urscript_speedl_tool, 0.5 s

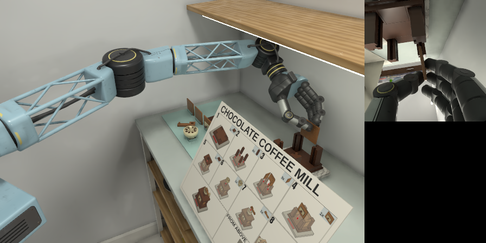R 348 480 724, 37 57 -74, 93 -19 31, 0, tips 0 -12 175, 30 6 178, 0 11 178, -30 3 176. Base. Camera 1438, -4 52 85, 100 8 0

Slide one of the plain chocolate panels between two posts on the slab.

speedl(in_tool([0.005, -0.002, 0.004, 0.00, -0.01, 0.03]), a=5)
rq_move(255)
set_thumb([0.000, 0.000, 0.000])
set_index([0.000, 0.000, 0.000])
set_middle([0.000, 0.000, 0.000])
set_ring([0.000, 0.000, 0.000])
set_base([0.000, 0.000, 0.000])
